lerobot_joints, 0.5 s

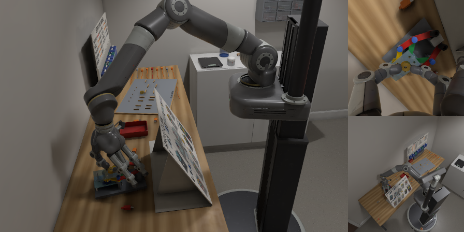R joints -17 55 31 82 -51 60 -117, 582 379 937, 3 -1 -100, -94 35 -3, 18, tips 0 -22 158, 30 124 157, 0 19 160, -30 125 157. Torso joints 850. Base. Camera 222 1142 1611, 14 -86 -50, -99 -14 -4
{"j1.pos": -16.7, "j2.pos": 54.9, "j3.pos": 30.9, "j4.pos": 82.2, "j5.pos": -50.6, "j6.pos": 60.2, "j7.pos": -117.5, "grip.pos": 12, "thumb_x.pos": 0.0, "thumb_y.pos": -22.1, "thumb_z.pos": 158.3, "index_x.pos": 30.3, "index_y.pos": 124.2, "index_z.pos": 157.0, "middle_x.pos": 0.0, "middle_y.pos": 19.2, "middle_z.pos": 160.3, "ring_x.pos": -30.3, "ring_y.pos": 124.5, "ring_z.pos": 156.8, "t1.pos": 849.7, "forward.pos": 0.0, "left.pos": 0.0, "turn_left.pos": 0.0}

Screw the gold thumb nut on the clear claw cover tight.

{"j1.pos": -17.4, "j2.pos": 54.7, "j3.pos": 29.9, "j4.pos": 82.0, "j5.pos": -49.5, "j6.pos": 60.1, "j7.pos": -112.4, "grip.pos": 2, "thumb_x.pos": 0.0, "thumb_y.pos": -7.3, "thumb_z.pos": 148.6, "index_x.pos": 30.3, "index_y.pos": 114.0, "index_z.pos": 164.9, "middle_x.pos": 0.0, "middle_y.pos": -5.9, "middle_z.pos": 144.5, "ring_x.pos": -30.3, "ring_y.pos": 114.3, "ring_z.pos": 164.8, "t1.pos": 849.7, "forward.pos": 0.1, "left.pos": 0.0, "turn_left.pos": 0.0}
